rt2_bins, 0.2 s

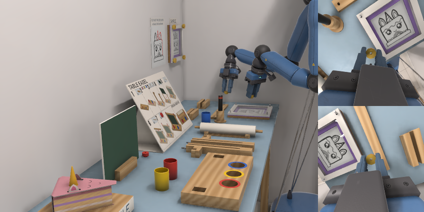R 514 -199 110, 7 33 -94, 97 -25 -1, 24. L 353 9 133, 23 -22 -95, -67 -74 1, 26. Base. Camera 144 1917 505, 34 -92 -22, -94 -34 -3

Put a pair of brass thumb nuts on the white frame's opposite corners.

0 106 116 120 131 125 151 254 92 119 112 126 123 98 255 128 128 128
